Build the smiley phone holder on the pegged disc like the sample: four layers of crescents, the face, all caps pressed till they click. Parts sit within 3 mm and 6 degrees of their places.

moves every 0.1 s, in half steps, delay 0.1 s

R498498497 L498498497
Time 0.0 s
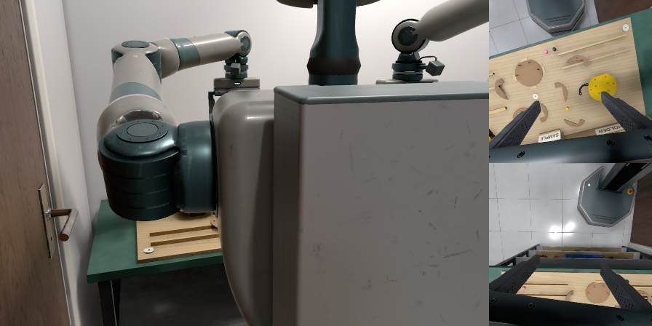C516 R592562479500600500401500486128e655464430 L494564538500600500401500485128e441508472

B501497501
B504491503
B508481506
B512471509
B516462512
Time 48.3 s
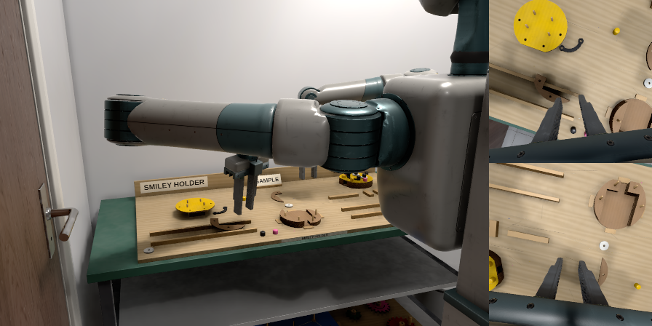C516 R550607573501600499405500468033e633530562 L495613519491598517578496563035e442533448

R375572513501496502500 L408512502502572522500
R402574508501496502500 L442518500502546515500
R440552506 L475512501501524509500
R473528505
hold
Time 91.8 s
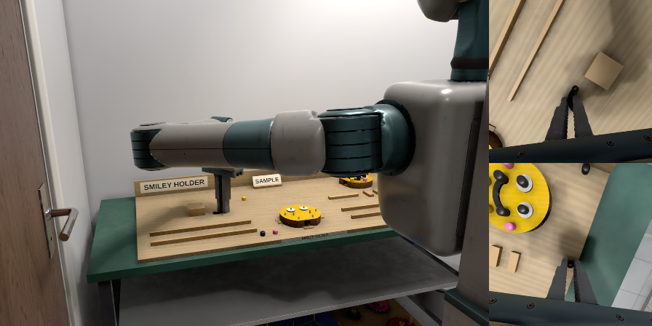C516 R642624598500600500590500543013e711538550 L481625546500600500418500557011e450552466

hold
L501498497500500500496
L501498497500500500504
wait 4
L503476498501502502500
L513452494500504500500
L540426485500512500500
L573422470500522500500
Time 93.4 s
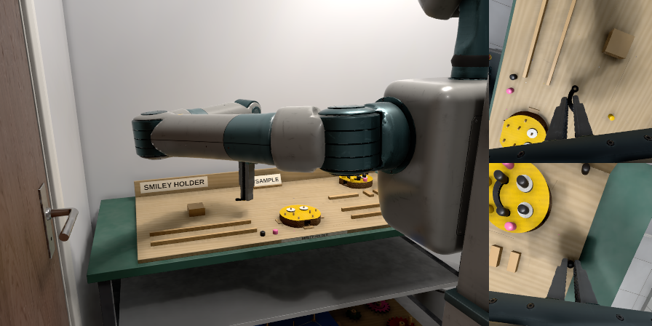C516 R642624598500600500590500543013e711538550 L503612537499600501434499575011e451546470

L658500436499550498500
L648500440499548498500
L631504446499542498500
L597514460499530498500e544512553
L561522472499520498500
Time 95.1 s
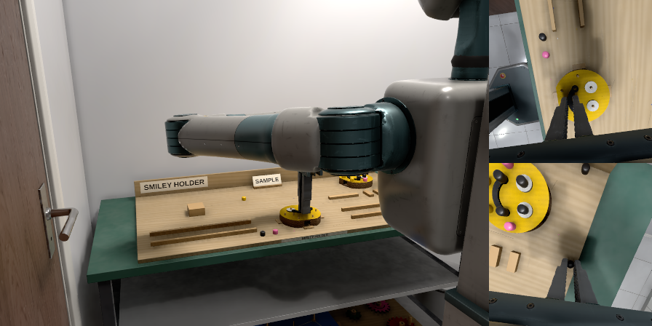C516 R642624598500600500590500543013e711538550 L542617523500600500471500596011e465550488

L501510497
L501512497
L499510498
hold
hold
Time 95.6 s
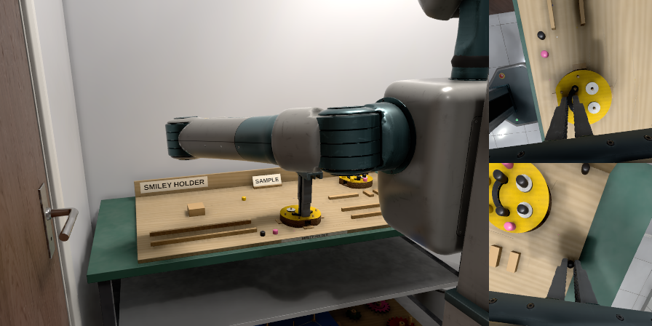C516 R642624598500600500590500543013e711538550 L542619523500600500471500596011e465552488

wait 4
L498498497
hold
hold
hold
L499498498500500500510
L499498498500500500506
hold
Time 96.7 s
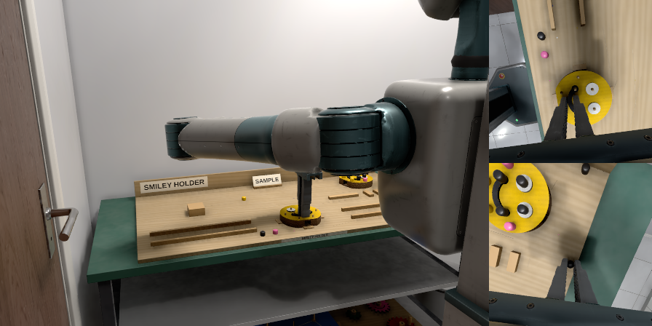C516 R642624598500600500590500543013e711538550 L542619523500600500471500596021e465552487

hold
R498494497 L499496498
R497474495 L499482498
R488450488 L497468502
R464428472 L480466517
R438422451 L460476538500500500509
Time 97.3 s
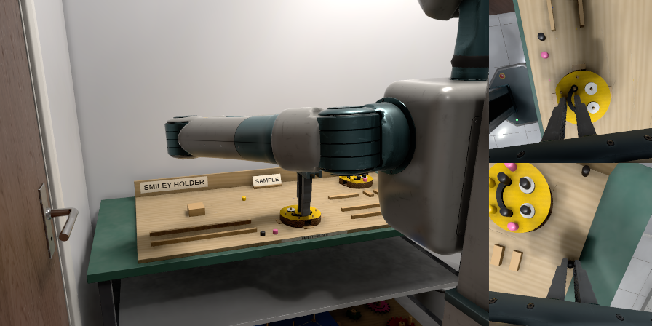C516 R642621597500600500590500543013e711537550 L542617523500600500471500596017e465551488

R405440429e450470526 L433488571
R381466413e434476533 L411494596
R368488402 L394498614
R363496398 L386498621
R364498396 L384498625e503488505
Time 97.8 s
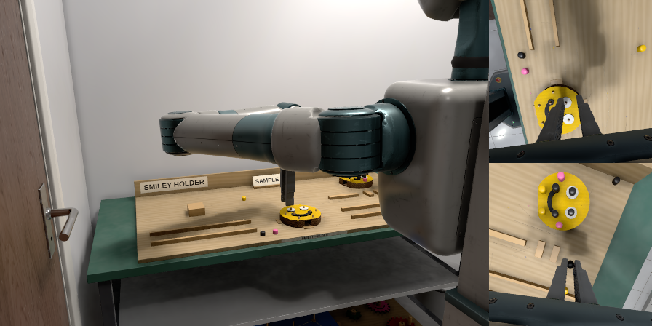C516 R623611584500600501590500543013e702531554 L529614537501600499471501596026e462548485

R364498396 L386498624
R364498396e375494537 L389506622
R364498396e363494532 L395514613
R364498396e354494526 L415528591
R364498396 L439538565
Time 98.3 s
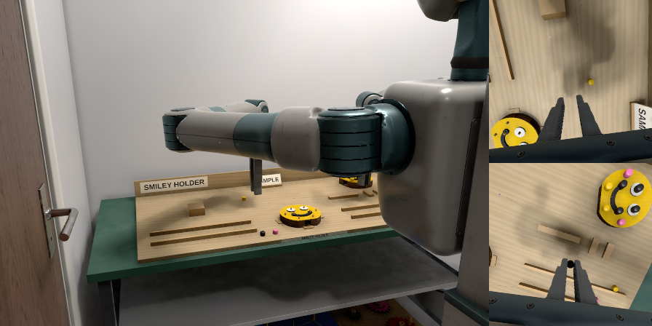C516 R595611563500600501590499543013e679530562 L506615562501600499472501596026e464547488

R364498396 L465532535
R364498396
R364498396e340500492 L496504505
R366498399
R379498410
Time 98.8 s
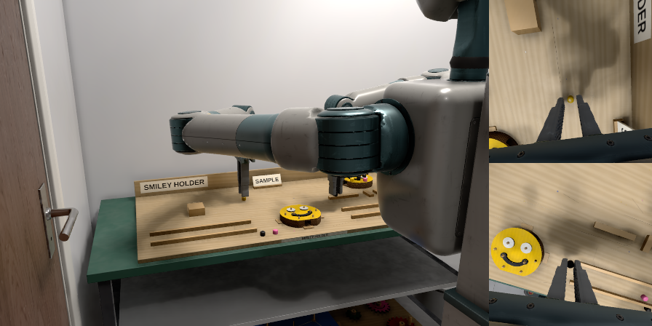C516 R567611542500600500590499543013e648530564 L497620571501600500472501596026e467549491

R399500423
R433510447
R462520469
R484520486
R497514495
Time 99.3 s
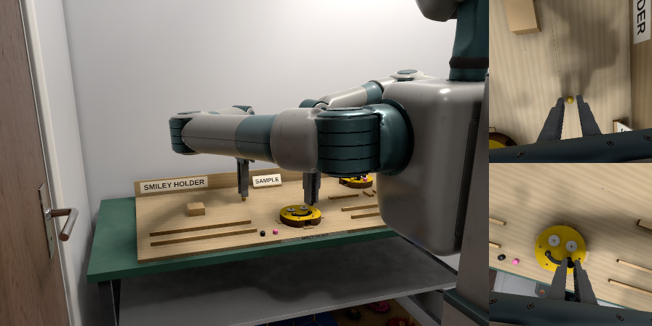C516 R548612528500600500590499543013e625531560 L497620571500600500471500596026e467549491

hold
hold
hold
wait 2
R504498500 L504498500
R507500500 L506496499
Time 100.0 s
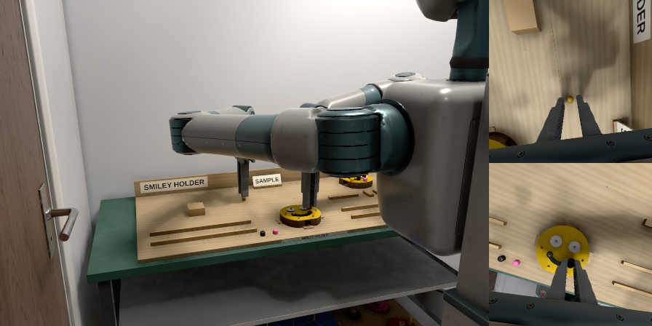C516 R547614527500600500590500543013e624532559 L497620571500600500471500596026e467549491

hold
hold
R503498498
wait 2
L502498499
R504504500 L502502499
R504508500 L502508499
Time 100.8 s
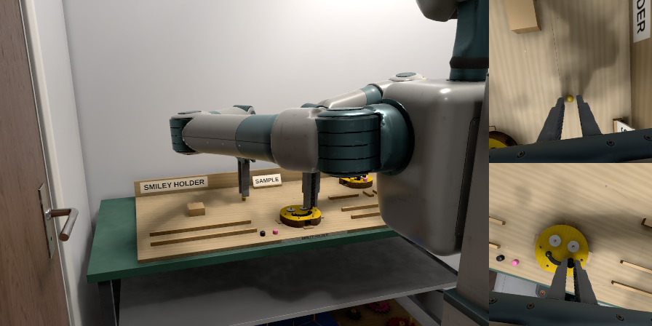C516 R548614527500600500590500543013e625533560 L498620571500600500471500596026e467549491

R504512500 L502510499
R503512501 L503512498
L503510498
L502510496
hold
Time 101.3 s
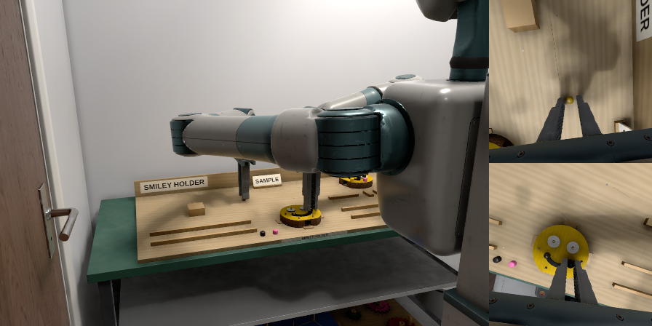C516 R548617527500600500590500543013e625534560 L498623571500600500471500596026e468550491

R503498498
L502500499
hold
hold
R502506499 L502496499500500500474
R502514499
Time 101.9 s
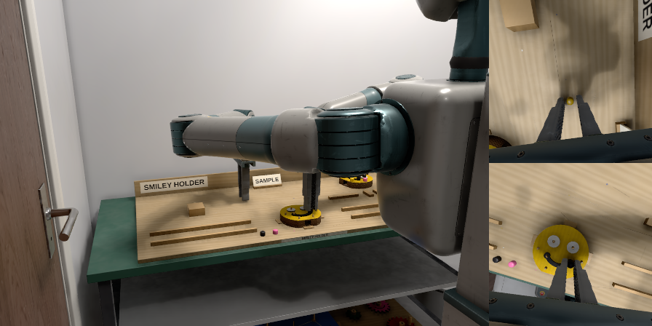C516 R548617527500600500590500543013e625534560 L498624571500600500471500596025e468551491

R502522499
R502528499 L502498499
hold
R503526498
hold
hold
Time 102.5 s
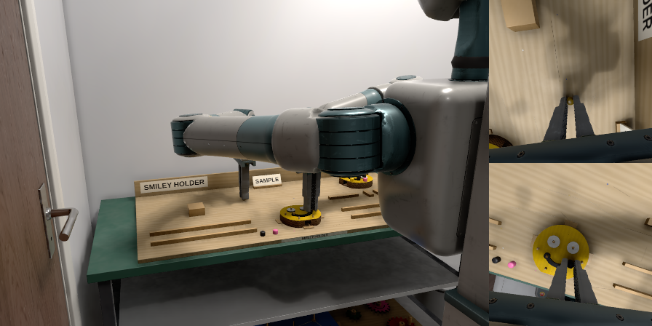C516 R548617527499600501590500543013e625535560 L498623571500600500471500596014e468551491

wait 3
L500498500
hold
hold
R503514498
R503506498499500498510
R503504498499500498507
hold
hold
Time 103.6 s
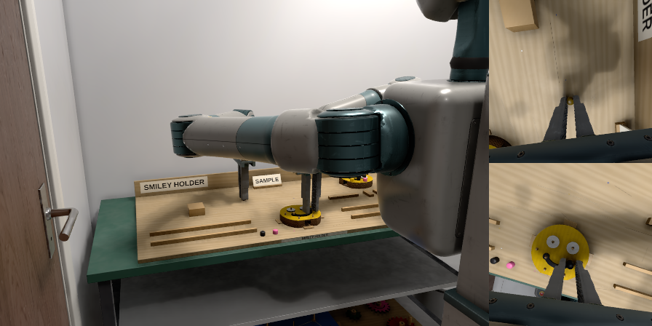C516 R548618527500600500590500543020e625536560 L497624571501600500471500596014e468551491

R503492498 L502494496
R503478498 L504474495
R504464500e502474499 L510452489501502502500
R507464500 L529434466500512500500
R515474502 L550430437500522500500
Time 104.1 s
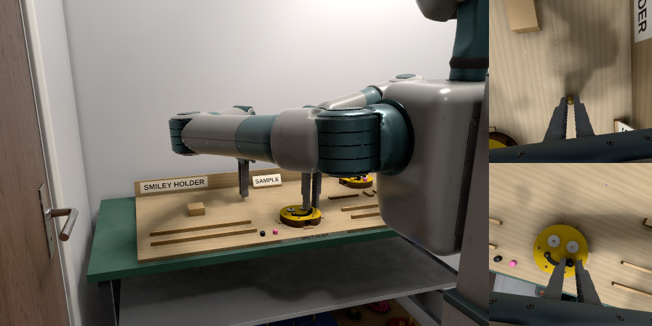C516 R548615527500600500590500543020e625534560 L498619570500600500472500596014e467549491

R542488507500502500500 L573446404500534500500e469476468
R576494517500504500505 L587470381498542501500e469488465
R615498528500508500500 L599488367497546499500e474498469
R645500534500508500500 L603498362497548499500e480506475
R661500538500510500500 L604500359497550499500e483504480
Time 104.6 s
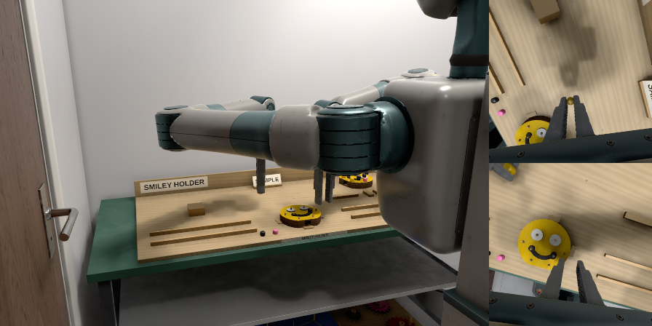C516 R561612531500600500591500541025e635530562 L514611550500600501497499600014e461545484

R666498537500510500500 L604500359497550499500
R667498536499510498500 L598498365496548498500
R668500538499510498500 L591500377496542498500
R667500539499510498500 L571506405496534498500
R667500539499510498500e683502454 L549514435497524499500
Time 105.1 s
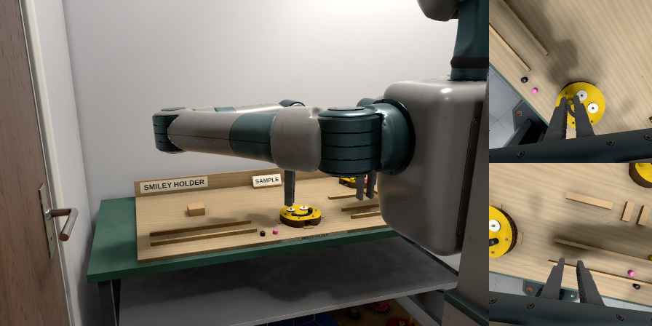C516 R594613539499600500594500534025e671530564 L533611524500600501530499595014e459545482

R664506538499510498500e677504441 L528520464
R657516535501510497500e668512433 L513520483
R633534529e636522438 L505514492
R602546522502506499500
R562540514
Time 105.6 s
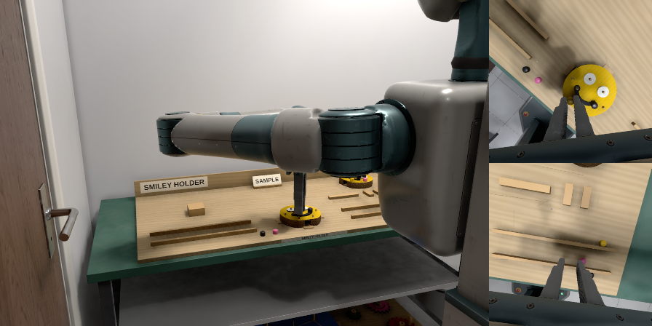C516 R626616547500600500596500528025e707532552 L538614518500600499537500593014e461548483

hold
R510508501
hold
hold
hold
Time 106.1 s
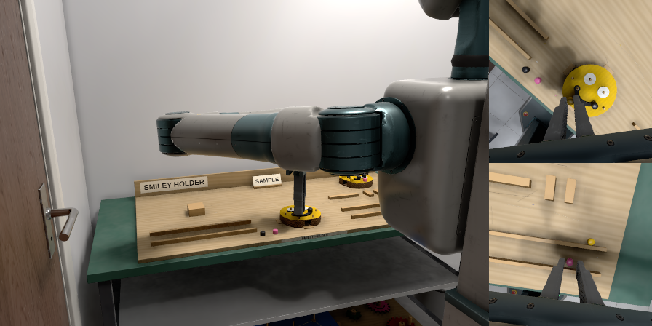C516 R632620548500600500596500527025e715535548 L538615518500600500537500593014e461548483

hold
hold
R495498496 L498500497
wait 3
R499498498
hold
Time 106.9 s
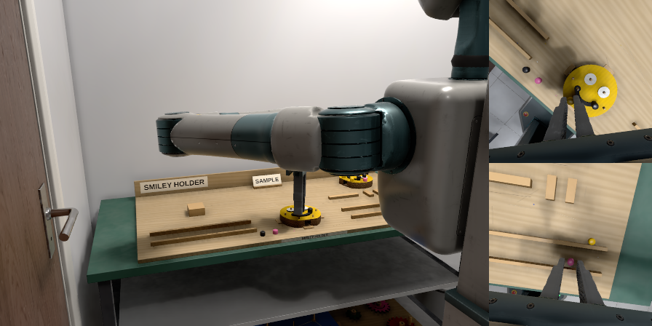C516 R631620548500600500596500527025e714535548 L538615517500600500537500593014e461548483

hold
R499500498 L501500497
R501504497 L501504497
R502508499 L500510496
R502512499 L500512496
R500512500 L499510498
R499512498 L499506498
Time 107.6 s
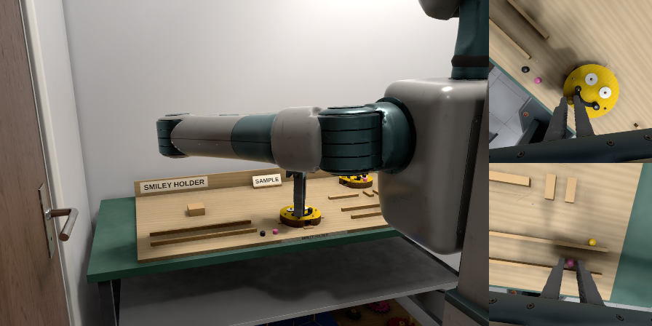C516 R631622548500600500596500527025e714536548 L538616517500600499537500593014e461549483

R499510498
hold
hold
hold
hold
R501498497500500500474 L501506497
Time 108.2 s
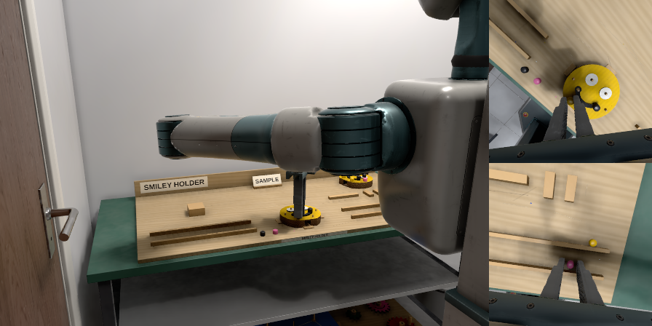C516 R631624548500600500596500527025e714537548 L538617517500600500537500593014e460550483

L501514497
L501520497
L499526498
L499526498
hold
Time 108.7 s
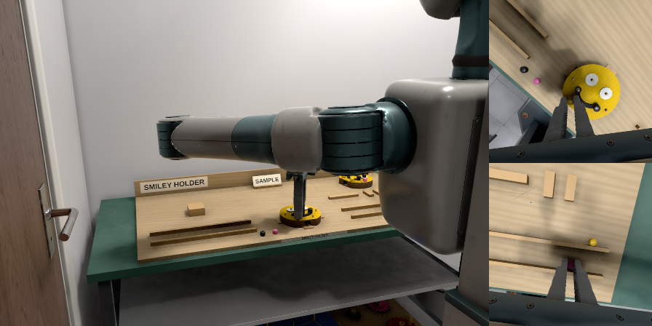C516 R632624548500600500596500527013e714537548 L538618517500600500537500593014e461550483

hold
R497498499
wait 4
R498498501
hold
hold
L499514498
L499506498500500500510
